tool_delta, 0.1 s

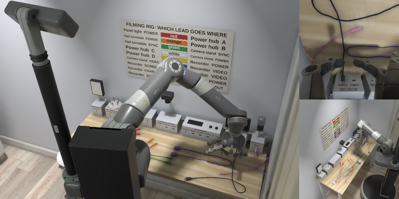R 356 1245 1172, 0 100 10, -92 -3 39, 22, tips 0 -24 158, 30 123 158, 0 21 160, -30 124 157. Base. Camera 1312, -3 59 81, 100 6 0

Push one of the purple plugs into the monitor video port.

R498500485500500500499t500500500i500502498m500500500r500501500 B500500500
